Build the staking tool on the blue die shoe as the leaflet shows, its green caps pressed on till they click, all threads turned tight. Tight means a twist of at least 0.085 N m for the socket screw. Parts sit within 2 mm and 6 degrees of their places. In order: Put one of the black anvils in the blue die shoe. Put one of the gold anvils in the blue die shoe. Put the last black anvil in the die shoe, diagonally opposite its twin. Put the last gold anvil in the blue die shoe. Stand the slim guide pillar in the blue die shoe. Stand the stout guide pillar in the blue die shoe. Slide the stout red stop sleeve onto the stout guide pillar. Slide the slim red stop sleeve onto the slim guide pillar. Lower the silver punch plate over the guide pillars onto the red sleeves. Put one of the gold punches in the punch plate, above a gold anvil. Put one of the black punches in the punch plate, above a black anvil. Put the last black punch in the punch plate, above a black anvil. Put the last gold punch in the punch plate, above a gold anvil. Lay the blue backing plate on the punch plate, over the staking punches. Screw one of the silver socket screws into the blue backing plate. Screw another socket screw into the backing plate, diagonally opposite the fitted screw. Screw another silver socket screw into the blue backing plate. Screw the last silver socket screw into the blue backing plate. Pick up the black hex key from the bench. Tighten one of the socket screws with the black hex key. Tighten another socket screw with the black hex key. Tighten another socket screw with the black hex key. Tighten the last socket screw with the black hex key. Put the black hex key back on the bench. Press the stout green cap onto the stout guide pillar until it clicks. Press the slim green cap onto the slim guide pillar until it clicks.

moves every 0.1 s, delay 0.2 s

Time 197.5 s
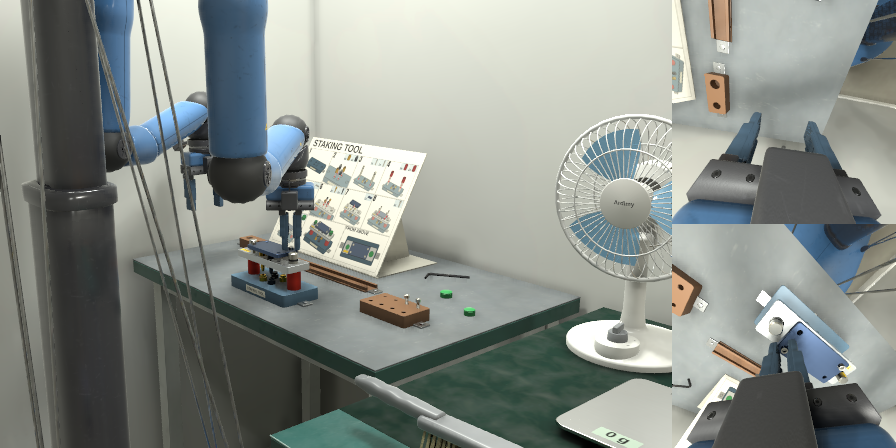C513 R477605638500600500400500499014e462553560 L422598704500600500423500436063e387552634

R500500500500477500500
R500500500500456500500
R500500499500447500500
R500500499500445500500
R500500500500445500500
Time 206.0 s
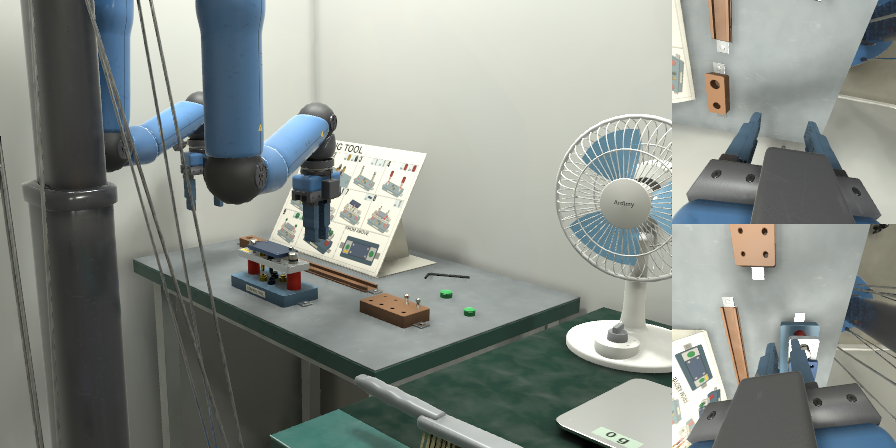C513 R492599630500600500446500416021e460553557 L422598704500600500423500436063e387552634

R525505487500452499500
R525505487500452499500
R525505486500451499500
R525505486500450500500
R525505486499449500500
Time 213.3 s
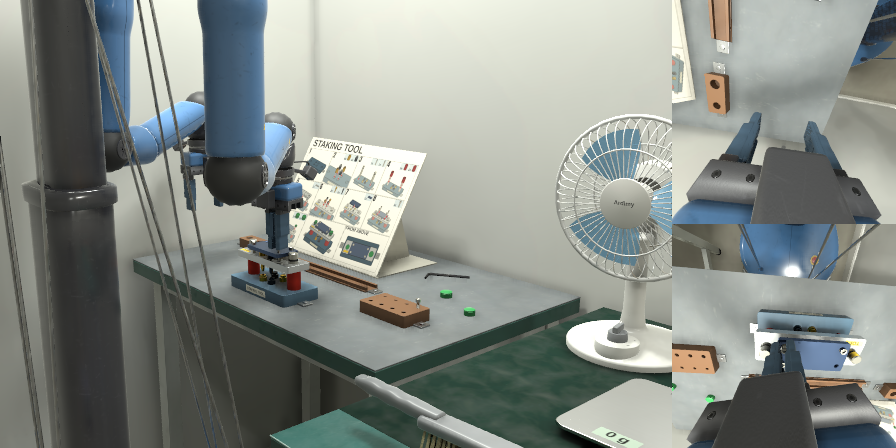C513 R471604633500600500418500557009e461553554 L422598704500600500423500436063e387552634

hold
R500500500500522500500
R500500500500544500500
R500500500500551500500
R500500500500552500500
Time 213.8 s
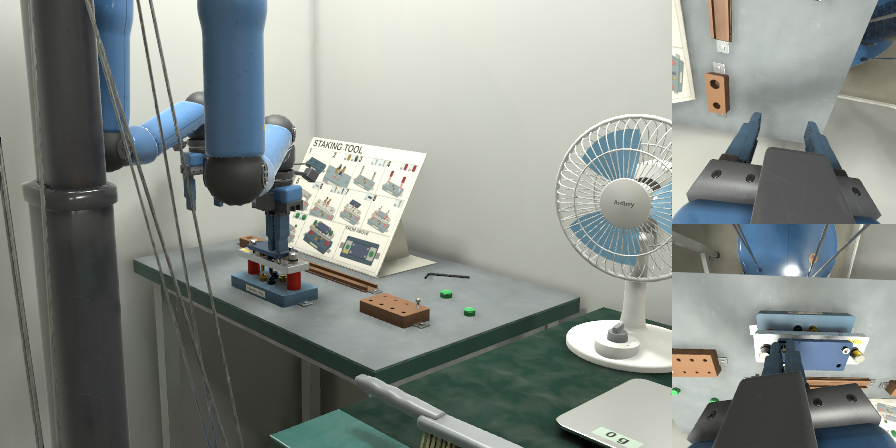C513 R471604633500600500421500561009e461553553 L422598704500600500423500436063e387552634

R500500500500552500500
R500500500500552500500
R500500500500552500500
R500500500500552500500
R500500500500552500500
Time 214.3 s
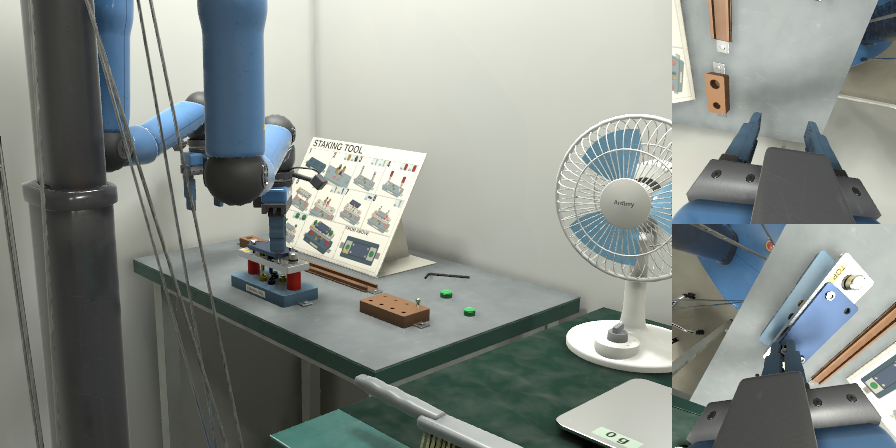C513 R471604633500600500506500600009e461553553 L422598704500600500423500436063e387552634

R500500500500552500500
R500500500500552500500
R500500500500552500500
R500500500500552500500
R500500500500553500500
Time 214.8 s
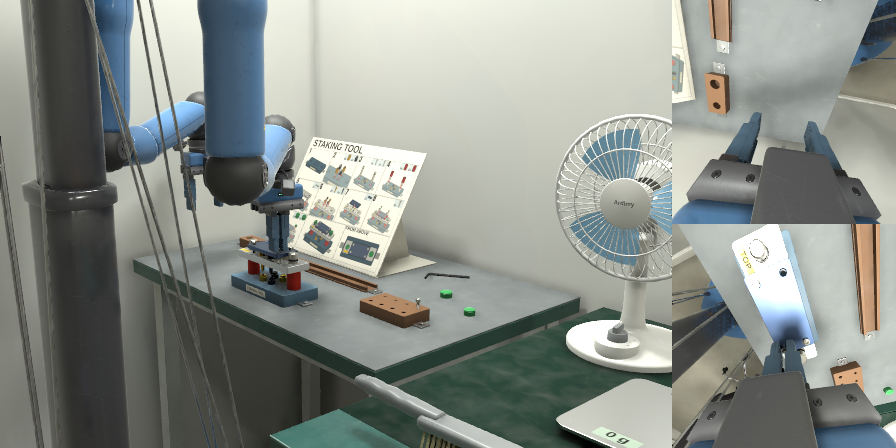C513 R471605633500600500592500540009e461553554 L422598704500600500423500436063e387552634

R500500500500553500500
R500500500500552500500
R500500500500552500500
R500500500500552500500
R500500500500552500500
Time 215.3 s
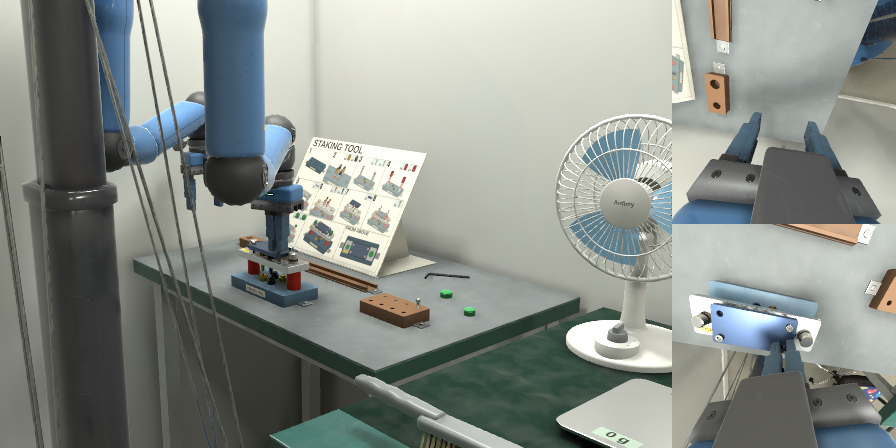C513 R471605633500600500583500445009e461553554 L422598704500600500423500436063e387552634

R500500500500552500500
R500500500500552500500
R500500500500552500500
R500500500500552500500
R500500500500552500500
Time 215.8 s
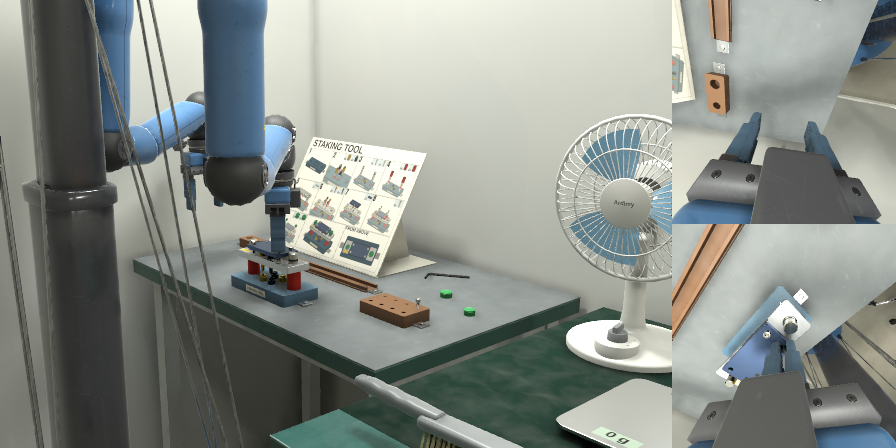C513 R471605633500600500499500400009e461553554 L422598704500600500423500436063e387552634

R500500500500552500500
R500500500500552500500
R500500500500552500500
R500500500500549500510
R500500500500531500505
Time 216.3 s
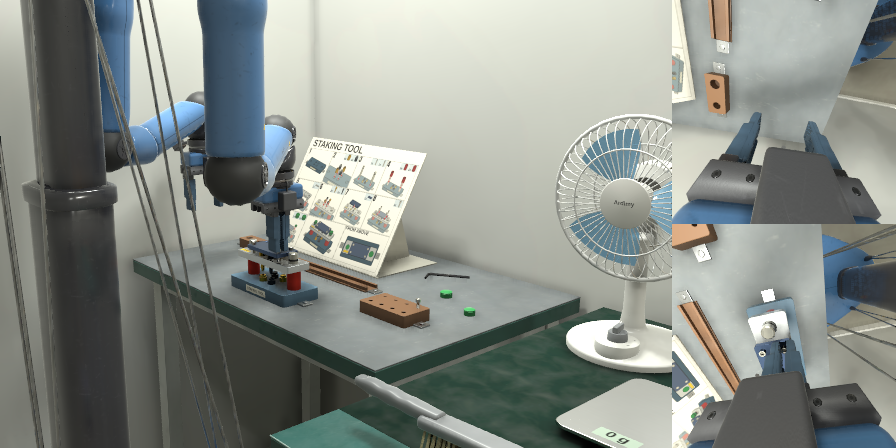C513 R471605633500600500421500439009e461553554 L422598704500600500423500436063e387552634

hold
hold
hold
R500500500500500500500
R500500500500496500500
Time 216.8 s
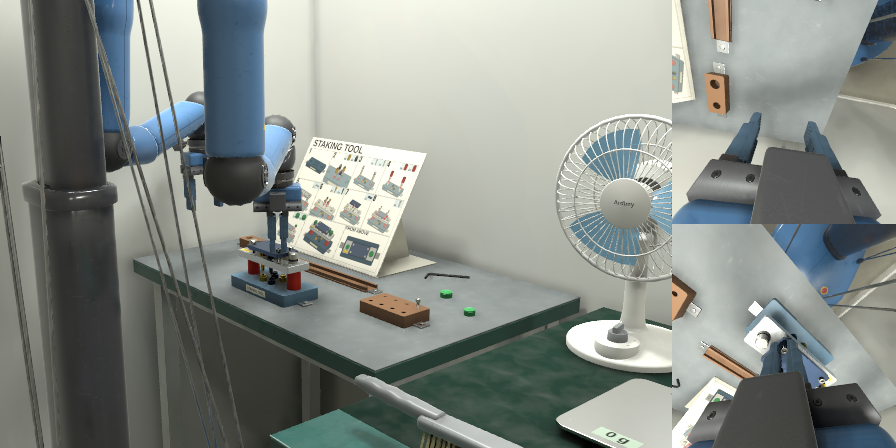C513 R471605633500600500400500491014e461553553 L422598704500600500423500436063e387552634

R500500500500477500500
R500500500500456500500
R499499500500447500500
R499499500500446500500
R500500500500445500500
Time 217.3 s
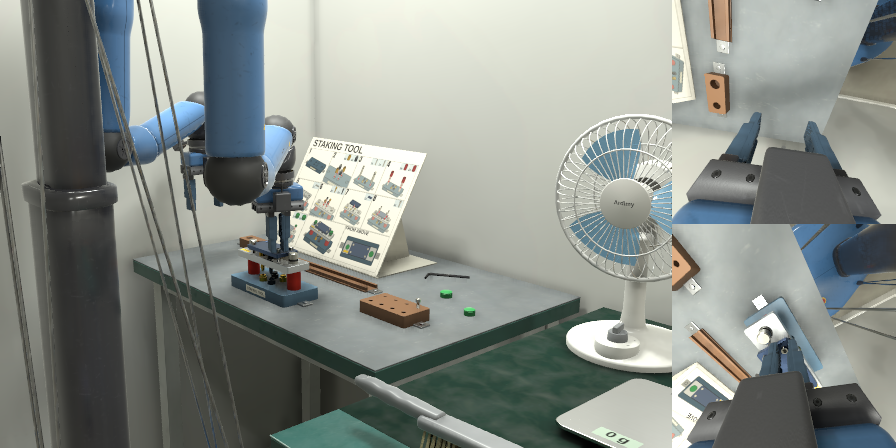C513 R471605633500600500409500458014e461553554 L422598704500600500423500436063e387552634

R500500500500445500500
R500500500500445500500
R500500500500445500500
R500500500500446500500
R500500500500446500500
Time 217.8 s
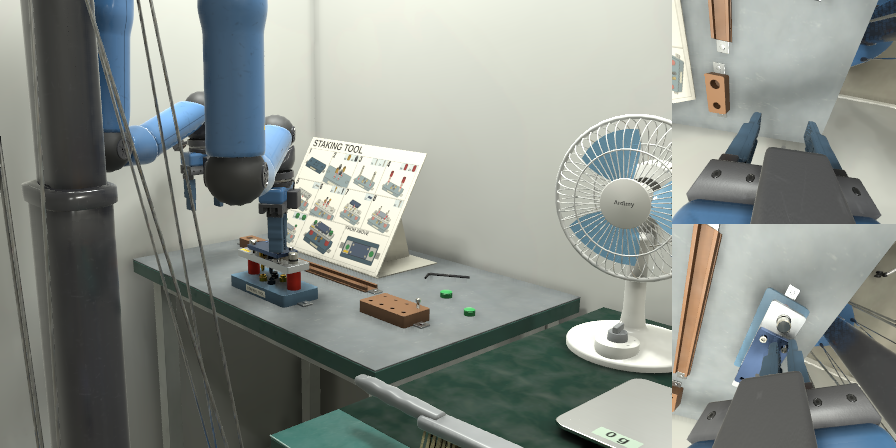C513 R471605633500600500491500400014e461553554 L422598704500600500423500436063e387552634

R500500500500445500500
R500499500500445500500
R500499500500445500500
R500500500500445500500
R500500500500445500500
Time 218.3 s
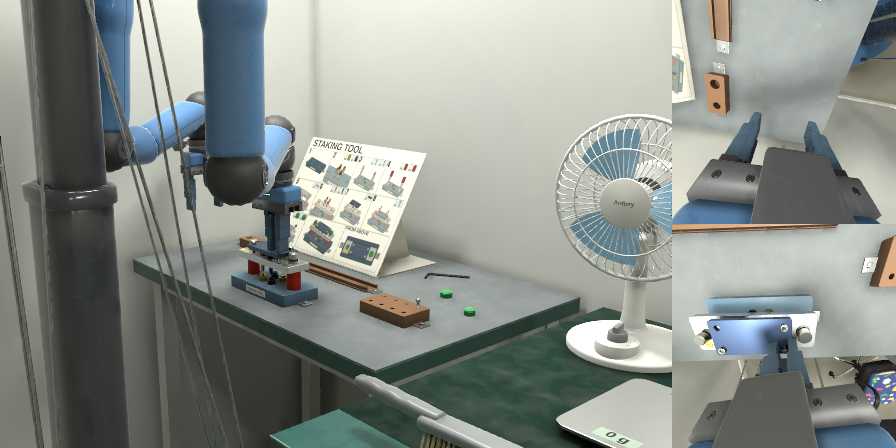C513 R471605633500600500582500442014e461553554 L422598704500600500423500436063e387552634

R500500500500445500500
R500500500500446500500
R500500500500446500500
R500499500500445499500
R500499500500445499500
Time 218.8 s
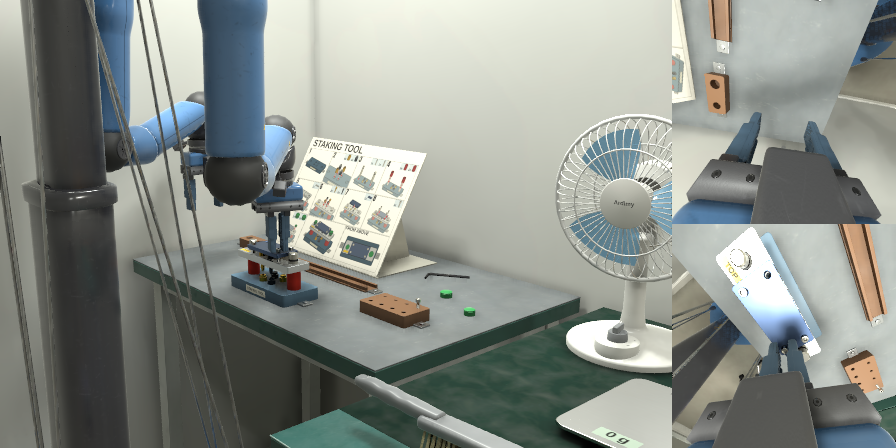C513 R471605633500600500591500542014e461553554 L422598704500600500423500436063e387552634

R500500499500445500500
R500500499500445500500
R500500500500445500500
R500500500500445500500
R500500500500446500500
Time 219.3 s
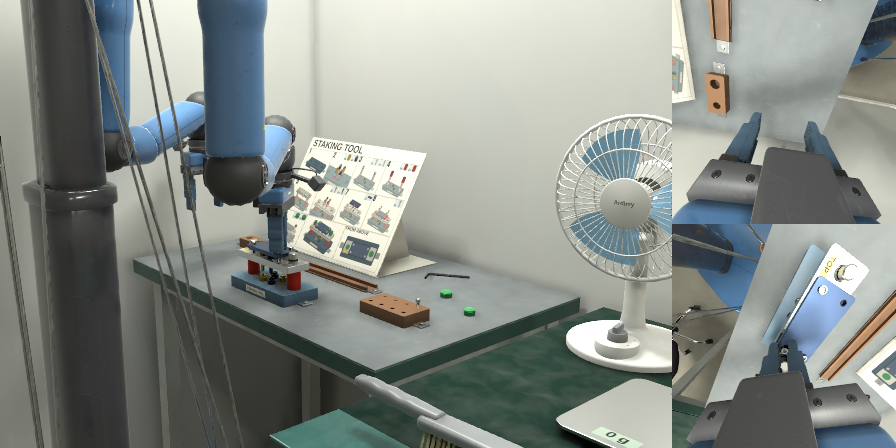C513 R471605632500600500509500600014e461553553 L422598704500600500423500436063e387552634

R500500500500446500500
R500499500500445500500
R500499500500449500500
R500500500500468500500
hold
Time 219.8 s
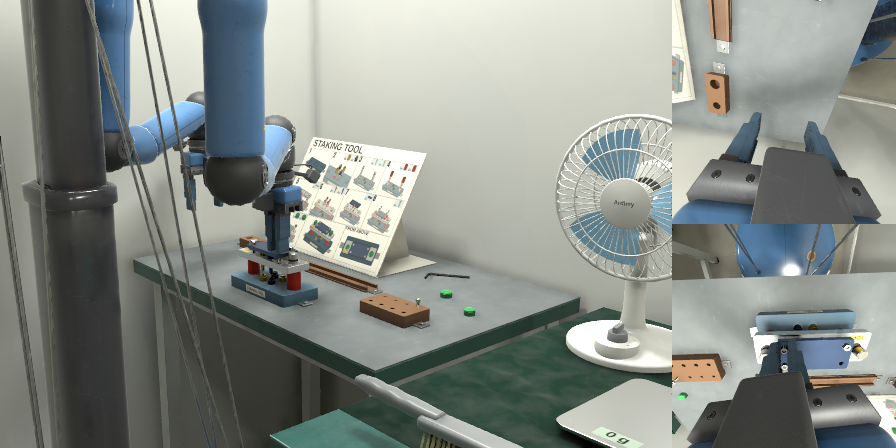C513 R471605633500600500418500558014e461553554 L422598704500600500423500436063e387552634

hold
R500500500500500500486
hold
hold
hold
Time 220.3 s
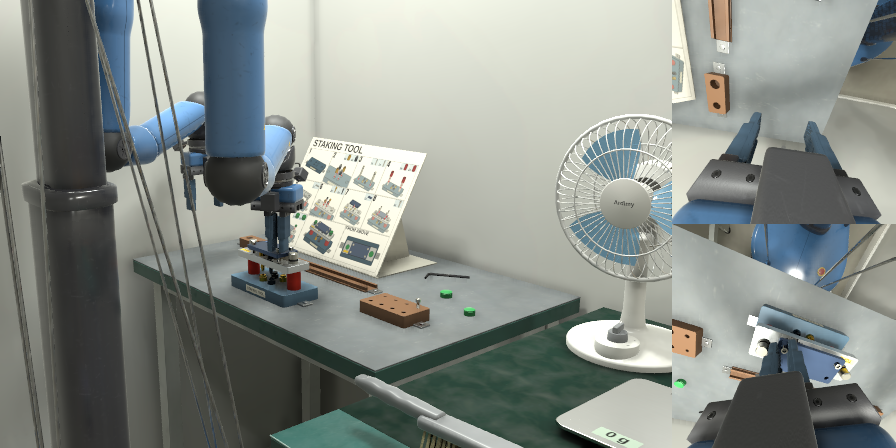C513 R471605633500600500405500532014e461553554 L422598704500600500423500436063e387552634

hold
hold
R500499500500523500500
R500499500500547500500
R500499500500554500500
R500499500500555500500
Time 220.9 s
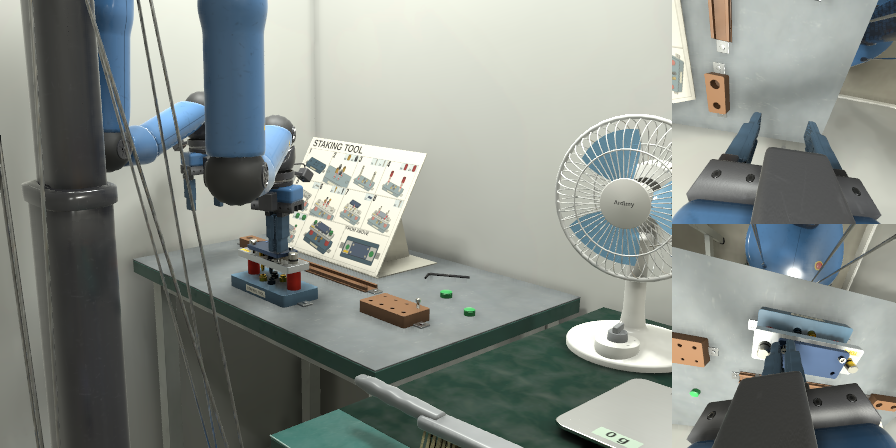C513 R471605633500600500416500554008e461553554 L422598704500600500423500436063e387552634

R500499500500555500500
R500499500500554500500
R500499500500555499500
R500499500500555499500
R500499500500555500500
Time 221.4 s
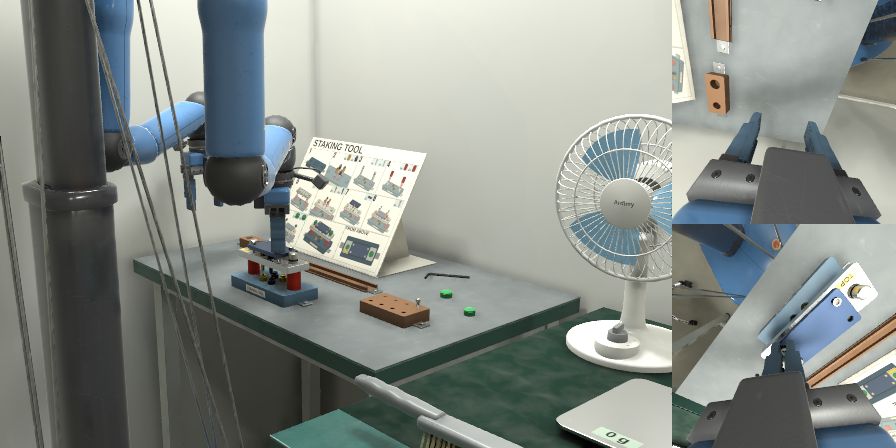C513 R471605633500600500505500600008e461553554 L422598704500600500423500436063e387552634

R500499500500555500500
R500499500500555500500
R500499500500554500500
R500499500500554500500
R500499500500555500500
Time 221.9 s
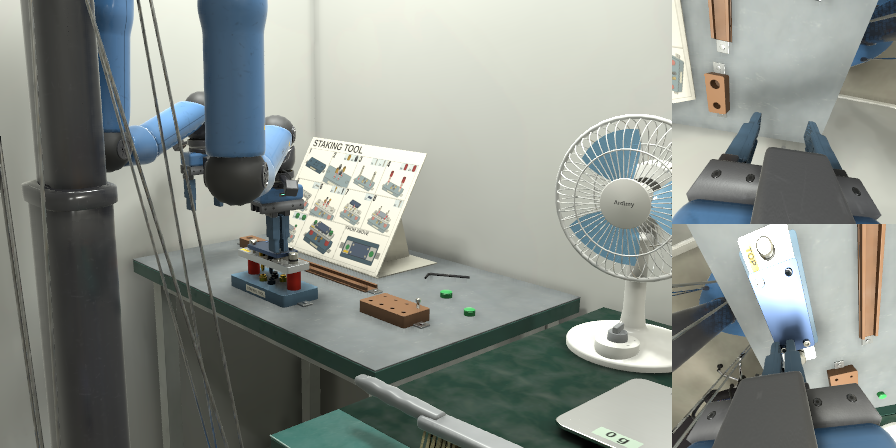C513 R471605633500600500589500545008e461553554 L422598704500600500423500436063e387552634

R500499500500555500500
R500499500500555500500
R500499500500555500500
R500499500500555499500
R500500500500555499500
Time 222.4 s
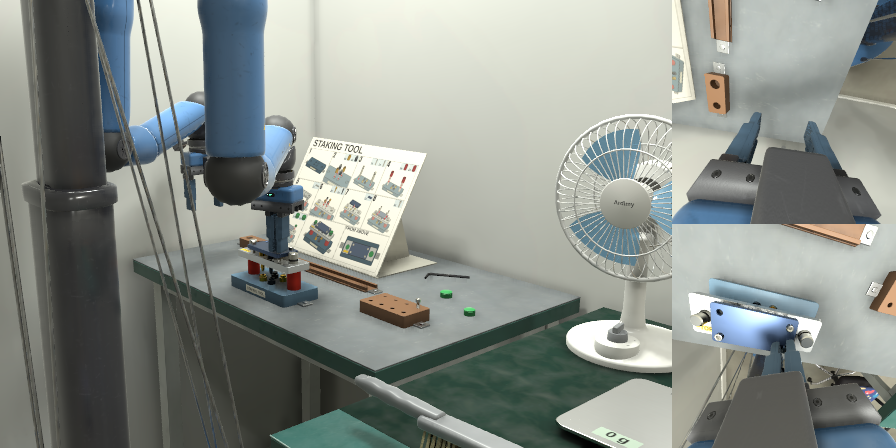C513 R471605633499600499584500446008e461553554 L422598704500600500423500436063e387552634

R500499500501554500500
R500499500501555500500
R500499500500555500500
R500499500500555500500
R500499500500555500500
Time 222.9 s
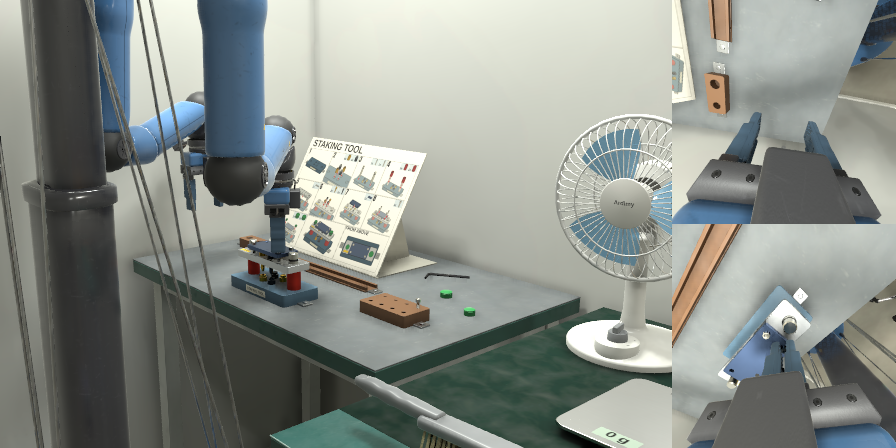C513 R471605633500600500495500400008e461553553 L422598704500600500423500436063e387552634

R500499500500554500500
R500499500500554500500
R500499500500555500500
R499499500500551500510
R499499500500532500506
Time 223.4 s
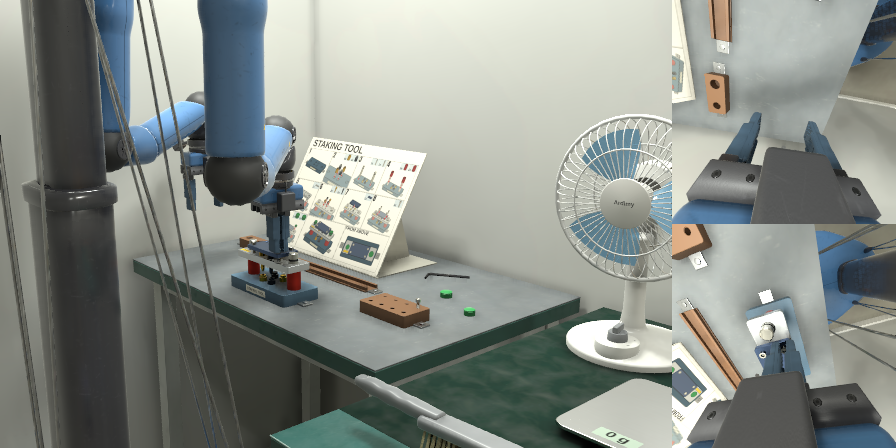C513 R471605633500600500411500454008e461553554 L422598704500600500423500436063e387552634

hold
R500499500
R500499500500500500500
hold
R500500500500496500500
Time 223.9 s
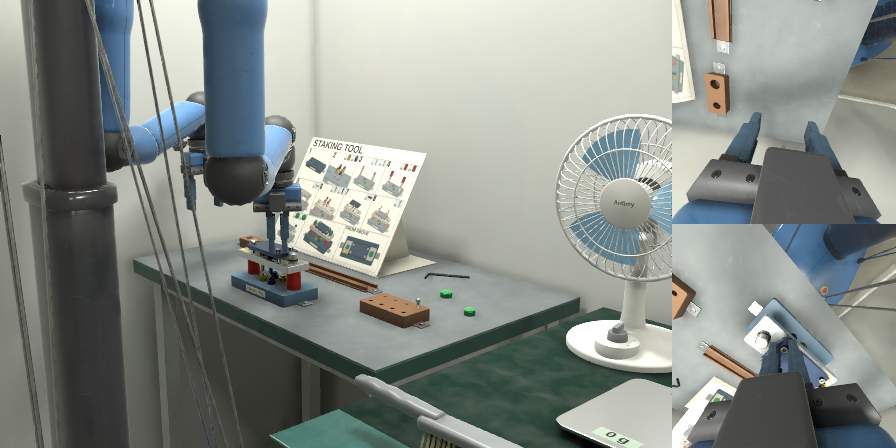C513 R471605633500600500400500491014e461553554 L422598704500600500423500436063e387552634

R500500500500476500500
R500500500500456500500
R500500500500447500500
R500500499500445500500
R500500499500445500500
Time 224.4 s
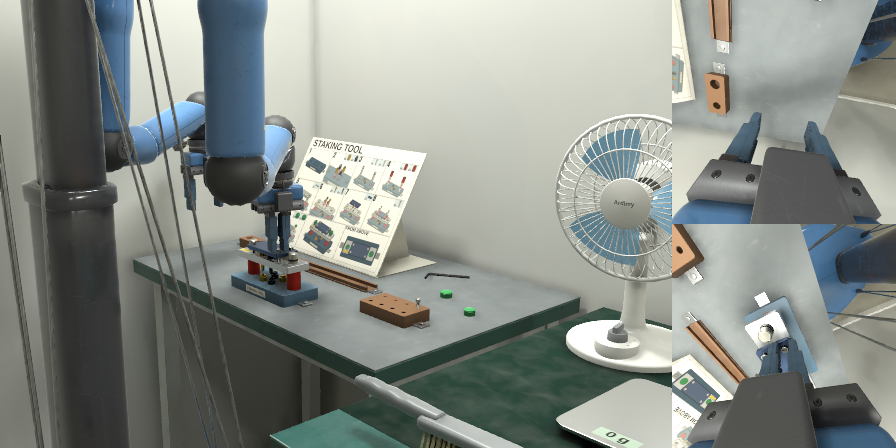C513 R471605633500600500414500449014e461553554 L422598704500600500423500436063e387552634

R500500500500446500500
R500500500500446500500
R500500500500445500500
R500500500500445500500
R500499500500445500500
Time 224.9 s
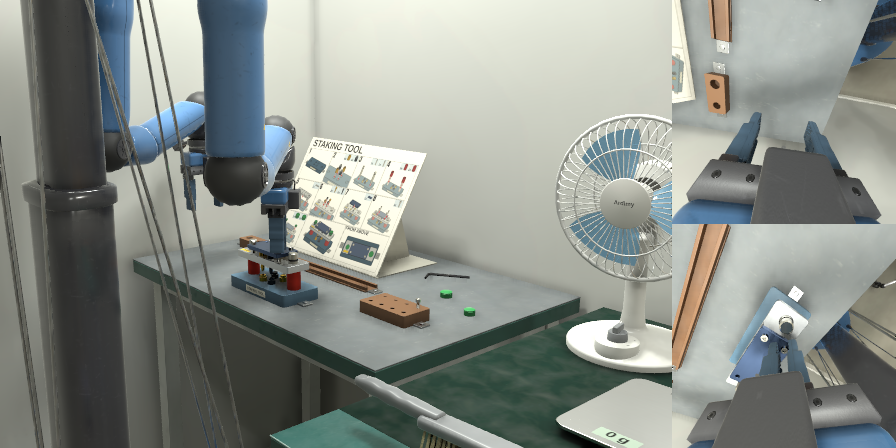C513 R471605633500600500491500400014e461553553 L422598704500600500423500436063e387552634

R500499500500445500500
R500500500500445500500
R500500500500446500500
R500500500500446500500
R500500500500445500500
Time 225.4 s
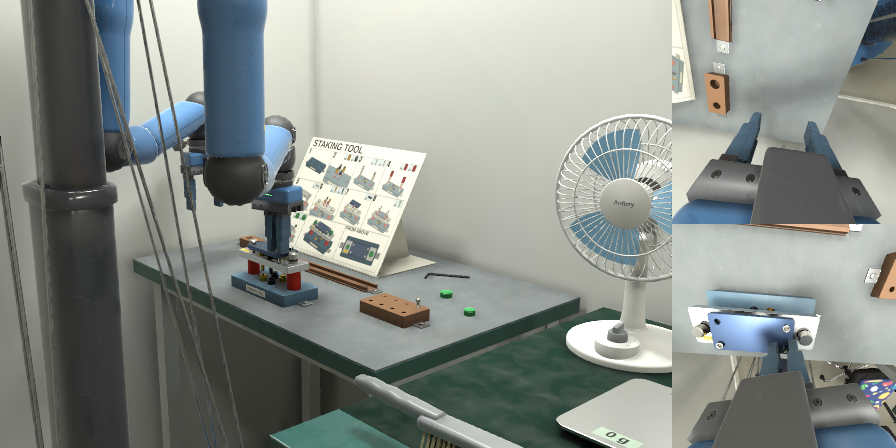C513 R471605633500600500587500451014e461553553 L422598704500600500423500436063e387552634

R500500500500445500500
R500499500500445499500
R500499500500445499500
R499500500500445500500
R500500500500445500500
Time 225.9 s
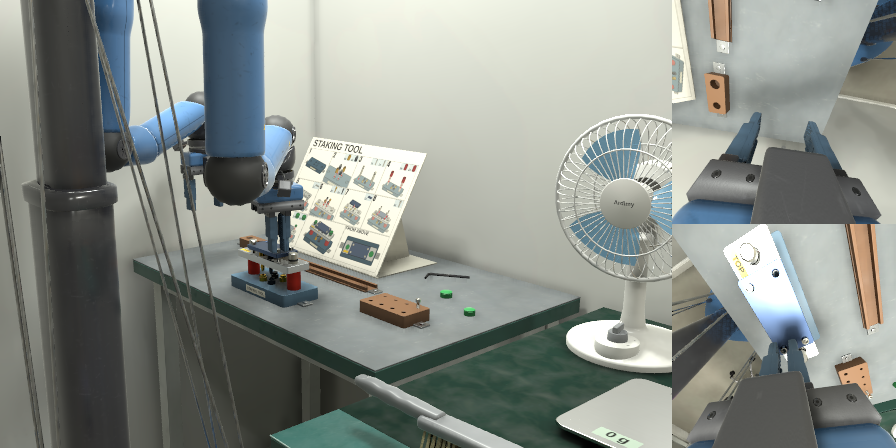C513 R471605633500600500586500551014e461553554 L422598704500600500423500436063e387552634

R500500500500445500500
R500500500500446500500
R500500500500446500500
R500500500500445500500
R500500500500445500500
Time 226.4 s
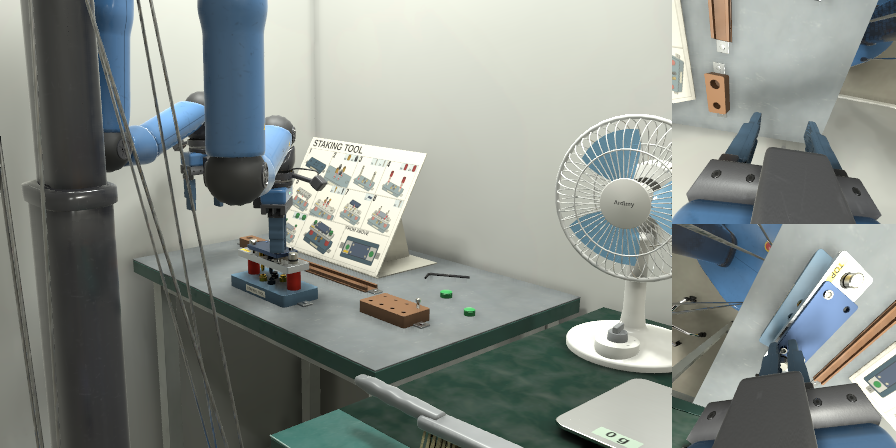C513 R471605633500600500509500600014e461553554 L422598704500600500423500436063e387552634

R500499499500445500500
R500499499500445500500
R500500500500449500500
R500500500500468500500
hold
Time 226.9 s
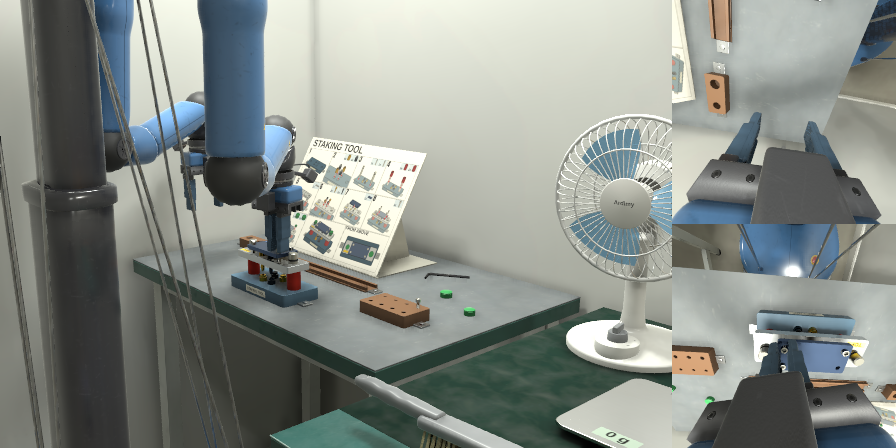C513 R471605633500600500413500550014e461553554 L422598704500600500423500436063e387552634

hold
R500500500500500500486
hold
hold
hold
hold
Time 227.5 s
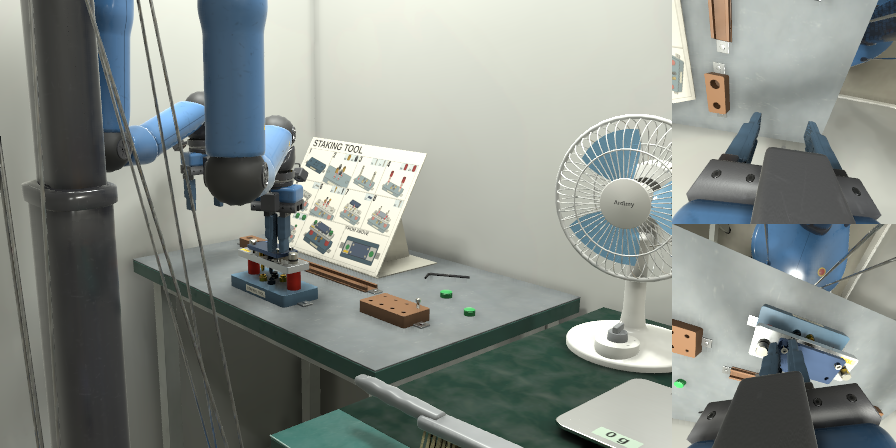C513 R471605633500600500405500532012e461553554 L422598704500600500423500436063e387552634

hold
R500500500500524500500
R500500500500547500500
R500500500500554500500
R500500500500554500500
R500500500500555500500
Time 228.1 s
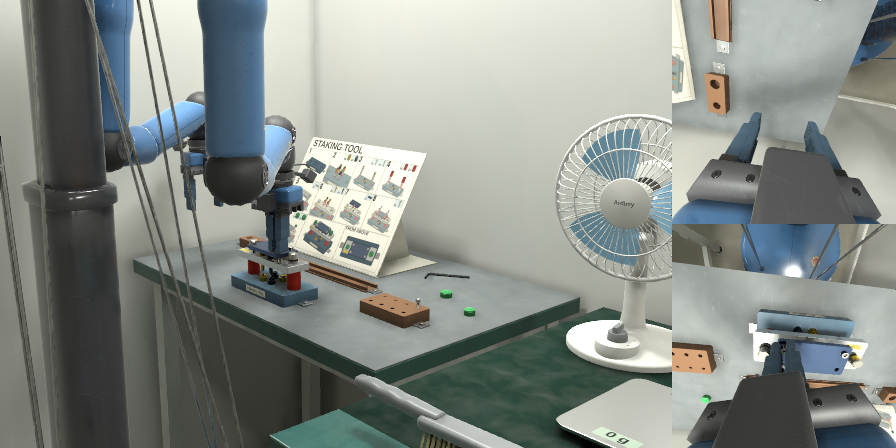C513 R471605633500600500416500555009e461553554 L422598704500600500423500436063e387552634

R500500500500555500500
R500500500500555500500
R500500500500555500500
R500500500500554500500
R500500500500554500500
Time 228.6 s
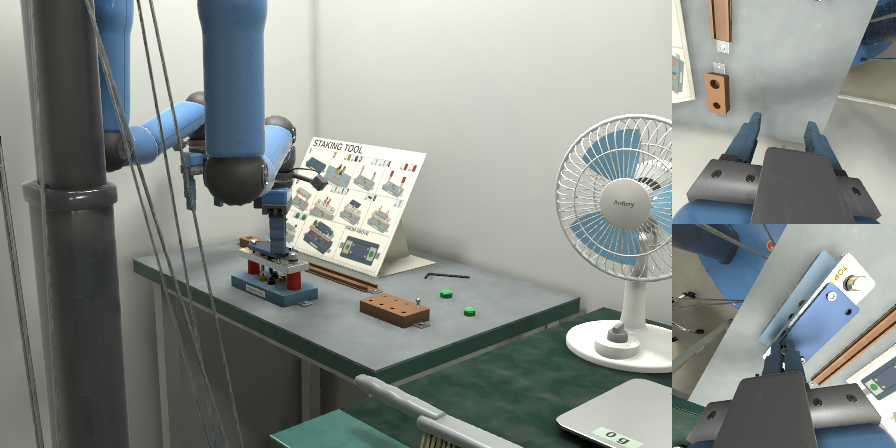C513 R471605633500600500516500599009e461553553 L422598704500600500423500436063e387552634

R500500500500555500500
R500500500500555500500
R500500500500555500500
R500500500500555500500
R500500500499555500500
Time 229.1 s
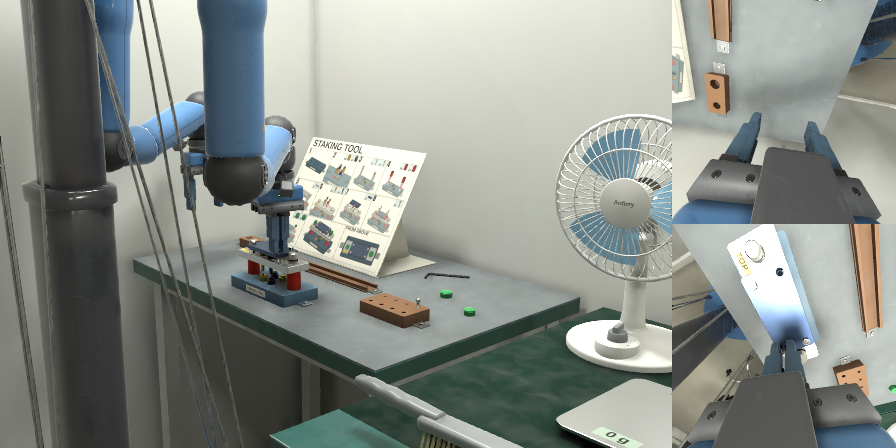C513 R471605632500600500589500546009e461553553 L422598704500600500423500436063e387552634

R500500501499555500500
R500500501500554500500
R500500500501554500500
R500500500500555500500
R500500500500555500500
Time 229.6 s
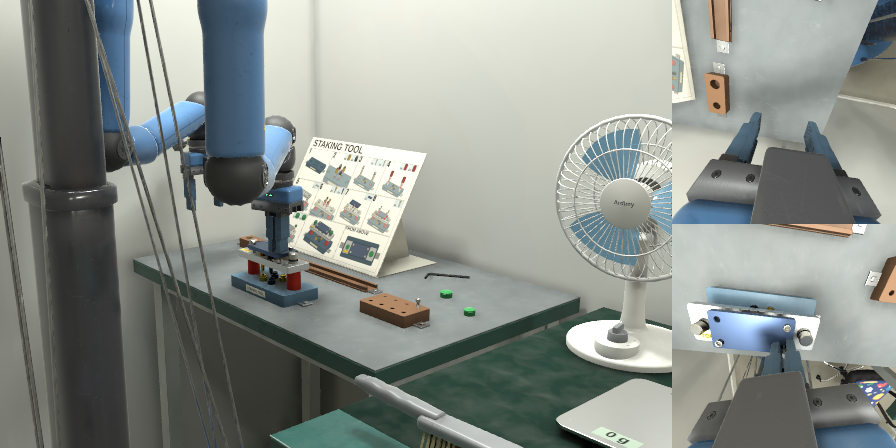C513 R471605633500600499578500437009e461553554 L422598704500600500423500436063e387552634

R500500500500555500500
R500500500500555500500
R500500500500555500500
R500500500500555500500
R500500500500554500500
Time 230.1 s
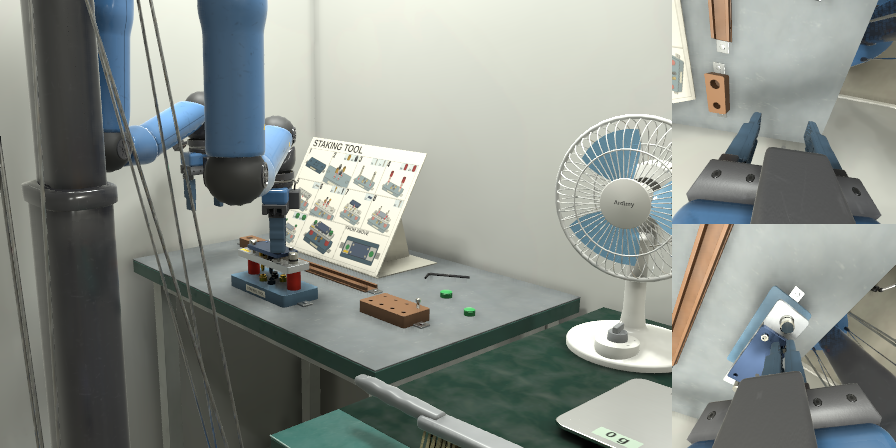C513 R471605633500600500495500400009e461553554 L422598704500600500423500436063e387552634

R500500500500554500500
R500500500500555500500
R500500500500551500510
R500500500500532500505
hold
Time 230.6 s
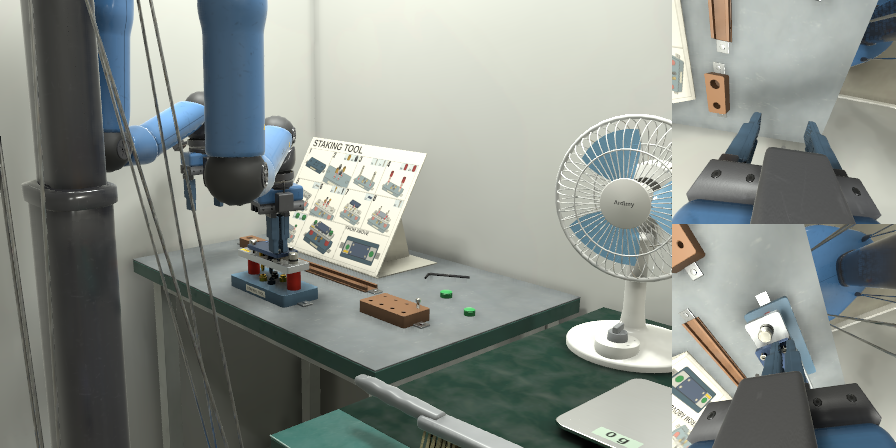C513 R471605633500600500407500464009e461553553 L422598704500600500423500436063e387552634

hold
hold
R500500500500500500500
R500499500500496500500
R500499500500477500500
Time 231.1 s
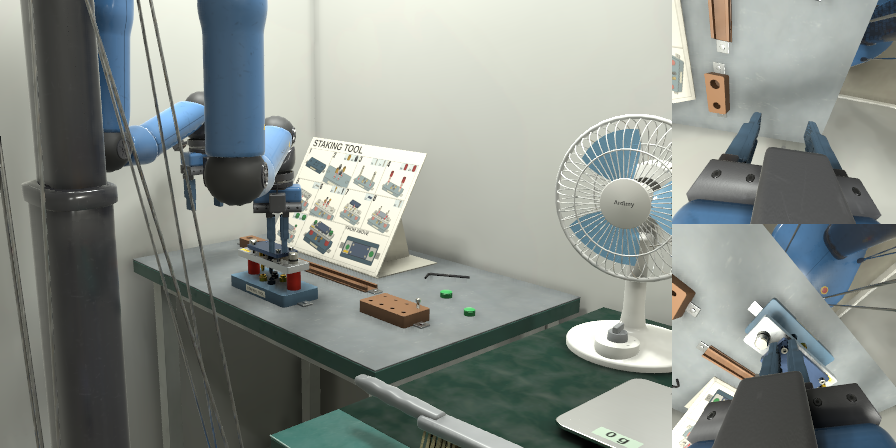C513 R471605633500600500400500491014e461553553 L422598704500600500423500436063e387552634

R500500500500456500500
R500500500500447500500
R500500500500446500500
R500500500500445500500
R500500500500445500500
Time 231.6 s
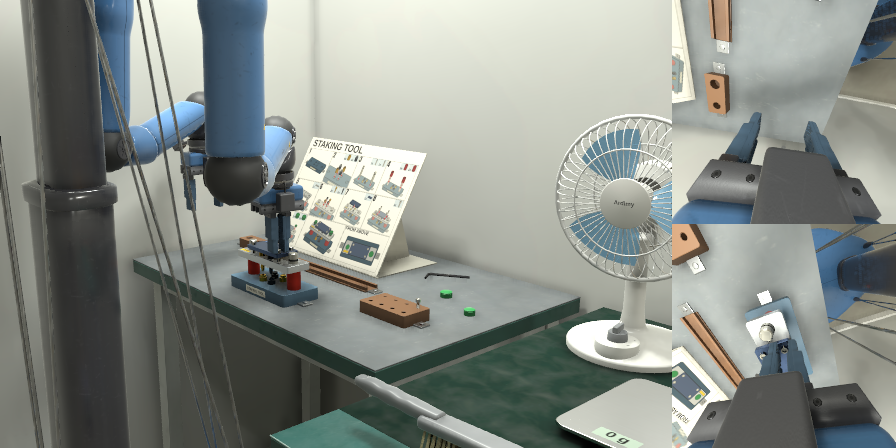C513 R471605633500600500420500440014e461553553 L422598704500600500423500436063e387552634

R500499500500445500500
R500499500500445500500
R500500500500445500500
R500500500500445500500
R500500500500446500500
